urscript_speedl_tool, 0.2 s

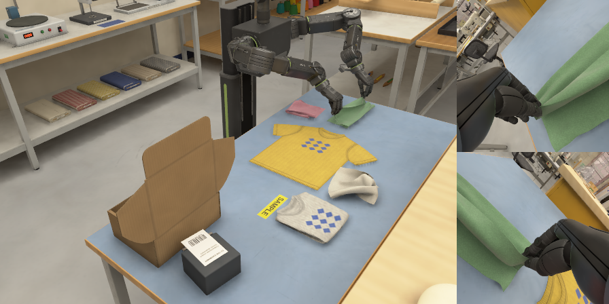R 436 825 1566, 9 99 -6, 80 -11 -59, 0, tips 11 38 103, 21 39 104, 3 43 106, -11 38 102, -23 40 92. L 603 832 1726, 2 100 -1, -70 2 71, 0, tips 11 -36 105, 15 -46 106, 2 -40 106, -11 -38 102, -24 -40 92. Base. Camera 882, -2 55 84, 100 4 0

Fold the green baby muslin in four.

speedl(in_tool([-0.004, 0.042, -0.040, 0.07, 0.00, 0.01]), a=5) # right
rq_move(255) # right
set_thumb([0.000, 0.000, 0.000]) # right
set_index([0.000, 0.000, 0.000]) # right
set_middle([0.000, 0.000, 0.000]) # right
set_ring([0.000, 0.000, 0.000]) # right
set_little([0.000, 0.000, 0.000]) # right
speedl(in_tool([-0.001, -0.024, -0.041, 0.03, 0.00, 0.00]), a=5) # left
rq_move(255) # left
set_thumb([0.000, 0.000, 0.000]) # left
set_index([0.000, 0.000, 0.000]) # left
set_middle([0.000, 0.000, 0.000]) # left
set_ring([0.000, 0.000, 0.000]) # left
set_little([0.000, 0.000, 0.000]) # left
set_base([0.000, 0.000, 0.00])
